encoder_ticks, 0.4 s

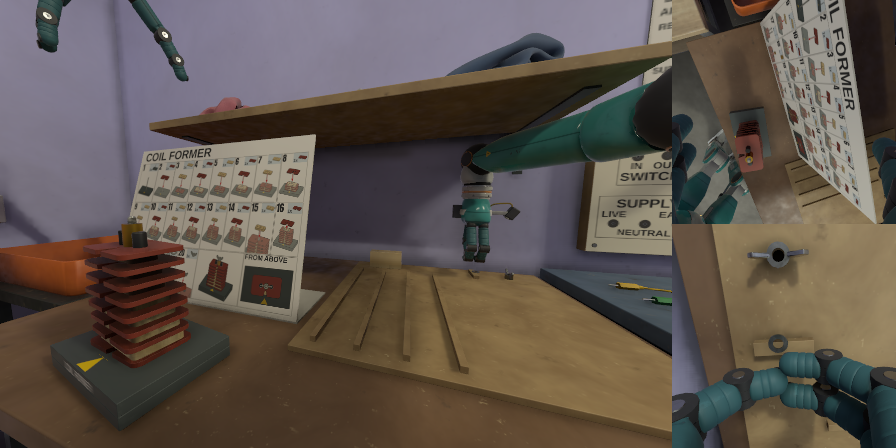R joints 104 54 -65 40 -93 90 31, 682 -354 42, 0 2 -100, -93 37 1, 0, tips 0 -6 130, 12 5 131, -12 4 131. L joints 152 72 -89 67 -68 110 -10, 562 292 400, 14 -5 -99, 75 -64 14, 126, tips 0 75 145, 12 -74 147, -12 -74 147. Torso joints 357. Base. Head -3 6. Camera 183 -5 182, 99 -6 -10, -6 -100 0
3236,2664,1310,2503,984,3073,2396,0,0,-6,130,12,5,131,-12,4,131,3782,2870,1040,2809,1271,3295,1937,126,0,75,145,12,-74,147,-12,-74,147,357,0,0,2048,2009,2112

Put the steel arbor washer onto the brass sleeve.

3238,2659,1309,2489,984,3073,2369,0,0,-9,129,12,8,130,-12,6,130,3782,2870,1040,2809,1271,3295,1937,126,0,75,145,12,-74,147,-12,-74,147,357,0,0,2048,2008,2113
